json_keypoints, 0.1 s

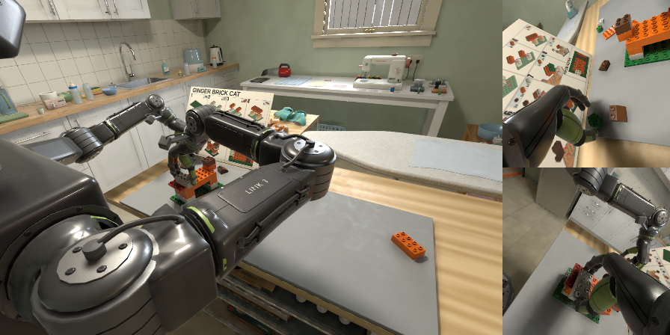R 413 103 105, -1 1 -100, 13 99 1, 58, tips 15 10 125, 24 83 125, 6 83 125, -10 40 64, -21 39 58. L 627 297 57, 1 -3 -100, -48 88 -3, 45, tips 15 -17 125, 24 -77 125, 7 -77 125, -10 -40 66, -21 -39 60. Base. Camera 0 -407 490, 72 47 -51, 52 -86 -6
{"right": {"points": [414.6, 101.4, 224.6, 407.9, 64.4, 104.2, 418.3, 141.5, 105.0], "thumb": [15.0, 10.0, 124.6], "index": [23.7, 82.8, 125.3], "middle": [6.4, 82.8, 125.2], "ring": [-10.2, 39.9, 64.0], "little": [-21.3, 39.2, 57.8]}, "left": {"points": [625.8, 300.4, 176.8, 611.2, 325.5, 55.9, 642.5, 268.6, 57.8], "thumb": [14.9, -16.8, 124.7], "index": [23.6, -76.6, 125.3], "middle": [6.7, -76.9, 125.1], "ring": [-10.0, -40.2, 65.9], "little": [-21.0, -38.7, 59.8]}, "base": [0.0, 0.0, 0.000]}

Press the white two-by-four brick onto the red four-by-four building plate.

{"right": {"points": [414.6, 101.5, 224.6, 409.0, 71.9, 104.3, 417.3, 134.2, 105.0], "thumb": [18.0, 51.2, 113.6], "index": [21.6, 59.7, 121.2], "middle": [5.5, 61.7, 119.2], "ring": [-10.2, 39.9, 60.6], "little": [-20.3, 39.2, 55.3]}, "left": {"points": [625.7, 300.2, 176.8, 611.2, 325.4, 56.0, 642.4, 268.7, 57.7], "index": [23.6, -75.9, 125.3], "middle": [6.7, -76.8, 125.2], "ring": [-10.0, -40.3, 65.9], "little": [-20.7, -38.6, 59.8]}, "base": [0.0, 0.1, 0.000]}
